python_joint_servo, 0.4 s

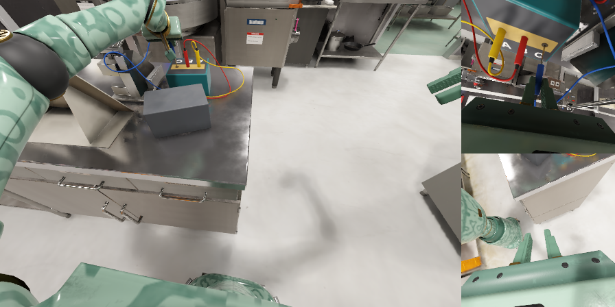R joints 119 67 -84 90 -88 110 -88, 502 -313 265, 7 59 -80, 99 -12 0, 26. L joints 107 28 -92 47 -139 63 -149, 820 341 201, 76 23 -61, -29 96 -1, 13. Torso joints 250. Base. Camera 178 12 427, 60 10 -79, 16 -99 0
right.servo_j([2.074, 1.178, -1.473, 1.568, -1.532, 1.921, -1.540])
right.gripper.move(0.026)
left.servo_j([1.876, 0.487, -1.605, 0.825, -2.431, 1.092, -2.602])
left.gripper.move(0.013)
torso.move(0.250)
base.move(0.000, 0.000, 0.000)

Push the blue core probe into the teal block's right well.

left.servo_j([1.856, 0.490, -1.607, 0.834, -2.440, 1.076, -2.579])
left.gripper.move(0.000)
